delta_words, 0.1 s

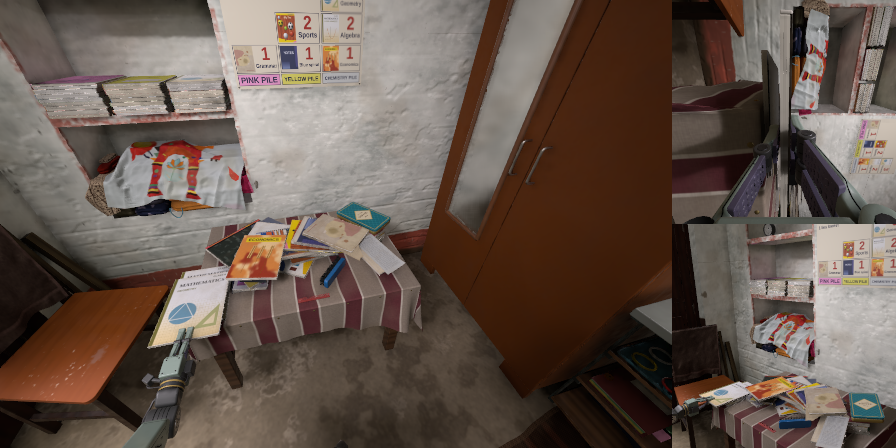R -494 785 458, -22 0 98, 0 -100 0, 9. Base. Head 0 36. Camera 815, 0 59 81, 100 0 0

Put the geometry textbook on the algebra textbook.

R right 7 down 14 away 2 tipaway 1 close 9
